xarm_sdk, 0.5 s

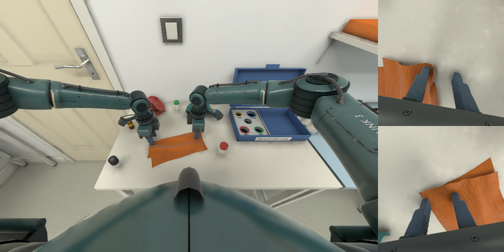R 489 -35 14, -1 1 -100, -100 -1 1, 36. L 458 167 14, 0 -1 -100, 100 0 0, 38. Base. Head 0 48. Camera 108 0 489, 67 0 -74, 0 -100 0
right.set_servo_cartesian([488.9, -35.5, 13.9, 179.4, 0.9, -89.7])
right.set_gripper_position(278)
left.set_servo_cartesian([458.1, 166.8, 14.0, 179.8, 0.6, 89.9])
left.set_gripper_position(292)
base.move(0.0, 0.0, 0.0)
head.move(0.0, 48.0)

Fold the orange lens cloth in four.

right.set_servo_cartesian([491.6, -35.9, 18.0, 179.3, 0.8, -89.8])
right.set_gripper_position(280)
left.set_servo_cartesian([454.3, 167.4, 19.0, 179.9, 0.5, 89.9])
left.set_gripper_position(293)
base.move(-0.2, 0.2, 0.0)
head.move(-0.1, 47.9)
